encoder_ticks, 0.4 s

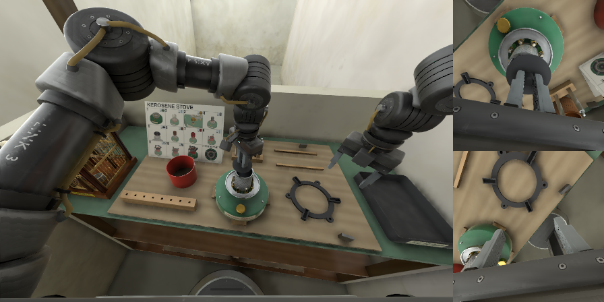R joints 136 54 -124 131 -77 22 32, 399 -361 283, 1 0 -100, -77 -64 0, 79. L joints 114 -9 -106 87 -72 25 129, 476 -58 249, 0 0 -100, 85 53 0, 15. Torso joints 752. Base. Head 0 45. Camera 131 -1 651, 71 0 -71, 0 -100 0
3594,2658,634,3536,1176,2297,2415,79,3346,1948,847,3035,1233,2331,3510,15,752,0,0,2048,2047,2562

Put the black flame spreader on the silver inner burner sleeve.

3593,2659,633,3537,1177,2295,2415,79,3338,1930,831,3028,1251,2325,3515,9,754,0,0,2048,2047,2562
